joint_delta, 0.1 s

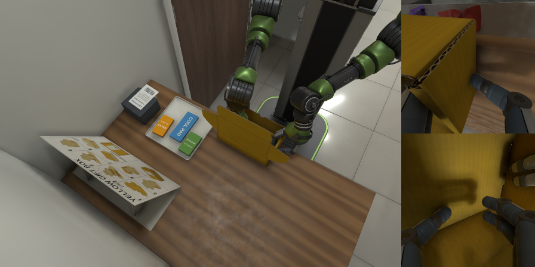R joints -13 2 80 -10 -75 -73, 492 -71 37, 15 54 -83, -7 84 53, 43, tips 0 -32 146, 12 28 147, -12 27 147. L joints -29 -6 86 -31 -71 -50, 461 48 30, 37 -35 -86, 17 93 -31, 4, tips 0 10 142, 12 -11 145, -12 -11 145. Torso joints 835. Base. Camera 930 103 979, -34 -32 -88, -55 83 -9

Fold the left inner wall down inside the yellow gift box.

R503489541511473491523t500480499i500505500m500505500 L479511490473465526496t500486494i500512495m500517492
